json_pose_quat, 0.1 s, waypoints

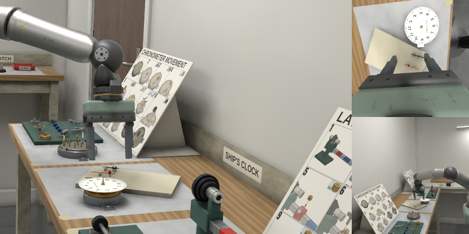R 551 6 78, 0 -27 -96, -100 0 0, 75. Camera 184 -1230 431, 38 90 -20, 92 -38 6
{"arm": {"position": [0.551, 0.006, 0.078], "rotation": [0.095, 0.700, -0.701, 0.097], "gripper": 0.075}}

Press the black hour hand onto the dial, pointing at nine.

{"arm": {"position": [0.569, 0.053, 0.078], "rotation": [0.062, 0.682, -0.727, 0.055], "gripper": 0.035}}
